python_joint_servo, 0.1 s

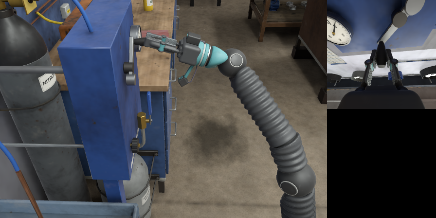R joints 15 9 38 61 41 143, 614 -10 1369, 89 36 28, -40 91 8, 22. Torso joints 148. Camera 240 636 1711, 37 -70 -61, -89 -45 -3
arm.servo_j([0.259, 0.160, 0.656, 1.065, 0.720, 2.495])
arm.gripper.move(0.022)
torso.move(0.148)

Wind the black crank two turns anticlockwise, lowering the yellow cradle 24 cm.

arm.servo_j([0.201, 0.160, 0.619, 1.114, 0.752, 2.062])
arm.gripper.move(0.000)
